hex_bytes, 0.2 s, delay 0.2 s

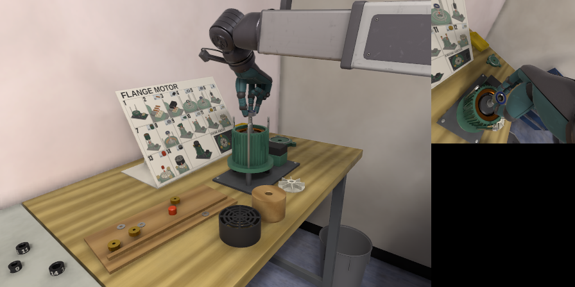R 88 166 750, 1 100 1, 62 -1 79, 27, tips 15 24 122, 24 65 123, 6 66 123, -8 29 64, -17 31 56. Base. Camera 1194, -1 33 94, 100 4 0

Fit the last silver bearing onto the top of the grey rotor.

803801838800800800DFC800800800800800800800800800800800800800800800800800800
